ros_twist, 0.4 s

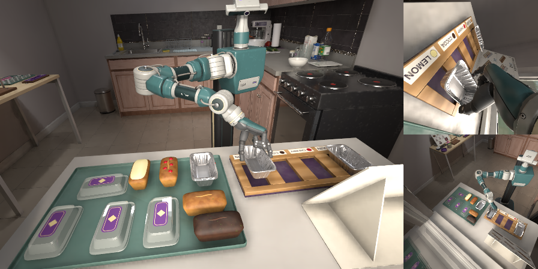R 498 -277 97, 49 -20 -85, 39 92 1, 58, tips 15 -3 124, 15 96 125, 6 44 66, -10 41 59, -22 40 54. Base. Camera 922 -718 516, -77 42 -49, 50 87 -4

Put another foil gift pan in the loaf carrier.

twist: {linear: {x: 0.001, y: 0.000, z: -0.070}, angular: {x: 0.00, y: 0.00, z: 0.00}}
gripper: {position: 0.044}
thumb: {thumb_x: 0.000, thumb_y: 0.000, thumb_z: 0.000}
index: {index_x: 0.000, index_y: 0.000, index_z: 0.000}
middle: {middle_x: 0.000, middle_y: 0.000, middle_z: 0.000}
ring: {ring_x: 0.000, ring_y: 0.000, ring_z: 0.000}
little: {little_x: 0.000, little_y: 0.000, little_z: 0.000}
cmd_vel: {linear: {x: 0.000, y: 0.000}, angular: {z: 0.000}}
